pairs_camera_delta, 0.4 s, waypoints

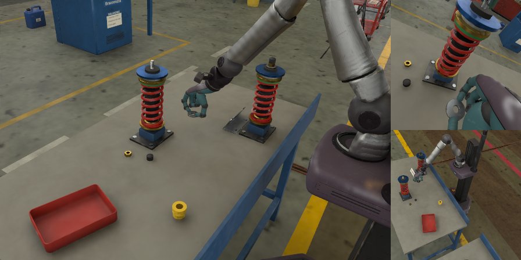R -8 -51 1181, -12 91 40, -68 -37 63, 18, tips 17 24 107, 17 69 108, 6 45 63, -10 42 56, -22 41 51. Base. Camera 1502, 7 -83 -55

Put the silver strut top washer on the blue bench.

position x=-9 y=+99 z=+65 rotation rx=+0.0 ry=+0.3 rz=+0.3 grip=-15 thumb thumb_x=+0 thumb_y=+6 thumb_z=-2 index index_x=+1 index_y=-7 index_z=-3 middle middle_x=+0 middle_y=+0 middle_z=+0 ring ring_x=+0 ring_y=+0 ring_z=+0 little little_x=+1 little_y=-1 little_z=+1 | base forward=+0 left=+0 turn_left=+0.0
